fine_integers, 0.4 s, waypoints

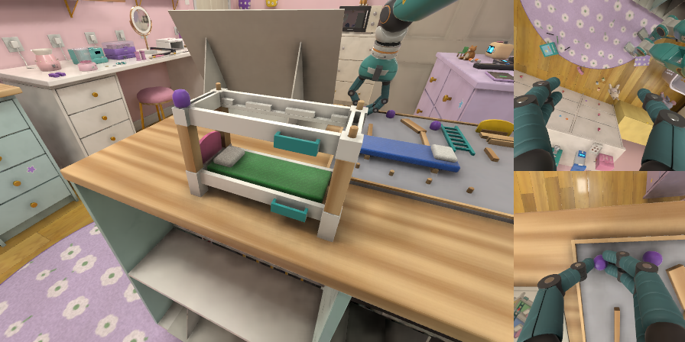R 401 -758 830, 13 -17 -98, -94 -34 -7, 12, tips 0 -15 145, 12 13 146, -12 15 146. L 300 389 1097, 0 0 -100, -76 -65 0, 112, tips 0 66 145, 12 -64 147, -12 -64 147. Base. Head -46 35. Camera 170 -63 1058, 57 -59 -57, -72 -70 0
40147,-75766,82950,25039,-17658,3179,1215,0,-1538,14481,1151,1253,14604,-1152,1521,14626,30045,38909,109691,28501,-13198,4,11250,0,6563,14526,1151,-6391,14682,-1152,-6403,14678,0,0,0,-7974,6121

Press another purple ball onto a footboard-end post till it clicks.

40006,-75606,85538,25097,-17720,3212,0,0,-367,13940,1152,437,14273,-1151,558,14269,30039,38918,109700,28521,-13208,49,11268,0,6556,14530,1152,-6469,14667,-1151,-6479,14662,-7,-10,0,-7967,6115
